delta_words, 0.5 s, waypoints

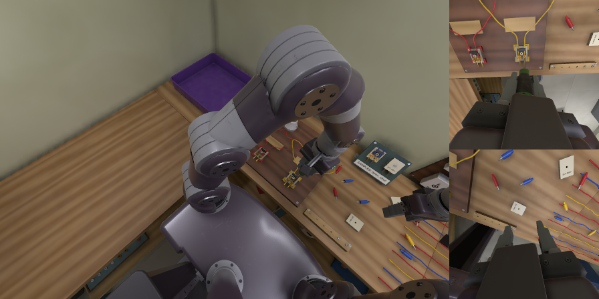R 517 573 94, 1 100 0, 99 -1 -17, 52. L 276 579 243, 0 100 0, 51 0 -86, 30. Base. Camera 746, 0 88 48, 100 0 0

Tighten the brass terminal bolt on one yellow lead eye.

R right 0 L right 3 down 1 near 2 ccw 66 close 9 B500500500
